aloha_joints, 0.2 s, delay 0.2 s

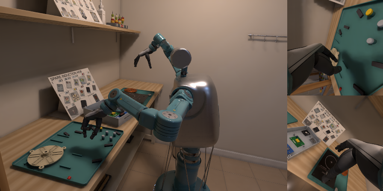R joints 154 36 -85 110 104 -98 75, 425 -121 330, 0 0 -100, 100 0 0, 96, tips 15 -12 123, 21 106 124, 4 106 125. L joints 140 90 -119 122 51 -77 24, 489 506 87, 0 51 -86, -100 1 0, 8, tips 15 -31 124, 16 -64 125, 6 -44 73. Torso joints 192. Base. Camera 82 1102 529, 24 -92 -32, -96 -27 6
[2.442, 1.566, -2.085, 2.121, 0.888, -1.337, 0.411, 0.09, 0.015, -0.031, 0.124, 0.016, -0.064, 0.125, 0.006, -0.044, 0.073, 2.679, 0.629, -1.484, 1.916, 1.818, -1.711, 1.313, 1.00, 0.015, -0.012, 0.123, 0.021, 0.106, 0.124, 0.004, 0.106, 0.125, 0.192, 0.000, 0.000, 0.000]

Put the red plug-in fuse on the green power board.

[2.489, 1.723, -2.138, 1.953, 0.732, -1.224, 0.147, 0.00, 0.016, -0.039, 0.121, 0.017, -0.055, 0.123, 0.006, -0.044, 0.071, 2.680, 0.628, -1.484, 1.915, 1.818, -1.712, 1.313, 1.00, 0.015, -0.012, 0.123, 0.021, 0.106, 0.124, 0.004, 0.106, 0.125, 0.191, 0.000, 0.000, 0.000]
